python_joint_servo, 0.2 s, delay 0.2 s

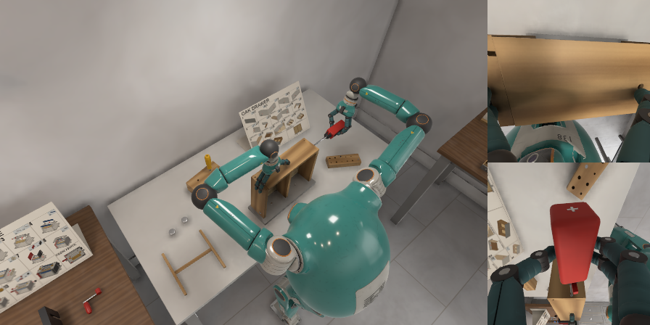R joints 78 111 -57 98 -53 89 6, 386 -442 274, -1 31 -95, -100 -8 -2, 34, tips 0 -22 142, 12 29 148, -12 30 148. L joints 107 43 -60 115 -79 90 11, 360 -19 264, 2 -18 -98, 6 -98 18, 126, tips 0 92 135, 12 -90 136, -12 -90 136. Torso joints 450. Base. Camera -185 539 1403, 48 -35 -80, -61 -79 -2
right.servo_j([1.358, 1.938, -0.999, 1.715, -0.928, 1.550, 0.109])
right.gripper.move(0.034)
right.move_thumb(0.000, -0.022, 0.142)
right.move_index(0.012, 0.029, 0.148)
right.move_middle(-0.012, 0.030, 0.148)
left.servo_j([1.874, 0.747, -1.044, 2.008, -1.377, 1.579, 0.194])
left.gripper.move(0.126)
left.move_thumb(0.000, 0.092, 0.135)
left.move_index(0.012, -0.090, 0.136)
left.move_middle(-0.012, -0.090, 0.136)
torso.move(0.450)
base.move(0.000, 0.000, 0.000)

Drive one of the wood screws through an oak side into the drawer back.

right.servo_j([1.339, 1.920, -1.002, 1.602, -0.925, 1.607, 0.027])
right.gripper.move(0.019)
right.move_thumb(0.000, 0.016, 0.121)
right.move_index(0.012, -0.010, 0.130)
right.move_middle(-0.012, -0.011, 0.130)
left.servo_j([1.879, 0.729, -1.052, 1.996, -1.384, 1.572, 0.196])
left.move_thumb(0.000, 0.088, 0.137)
left.move_index(0.012, -0.073, 0.145)
left.move_middle(-0.012, -0.077, 0.144)
